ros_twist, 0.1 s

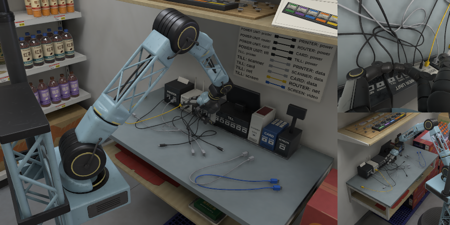R 734 218 74, 0 45 -89, -19 88 44, 0, tips 0 -15 158, 30 116 163, 0 7 161, -30 117 162. Base. Camera -126 -818 851, 47 73 -49, 85 -53 2

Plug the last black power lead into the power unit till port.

twist: {linear: {x: 0.064, y: 0.036, z: -0.055}, angular: {x: 0.14, y: -0.09, z: 0.38}}
gripper: {position: 0.000}
thumb: {thumb_x: 0.000, thumb_y: 0.000, thumb_z: 0.000}
index: {index_x: 0.000, index_y: 0.000, index_z: 0.000}
middle: {middle_x: 0.000, middle_y: 0.000, middle_z: 0.000}
ring: {ring_x: 0.000, ring_y: 0.000, ring_z: 0.000}
cmd_vel: {linear: {x: 0.000, y: 0.000}, angular: {z: 0.00}}
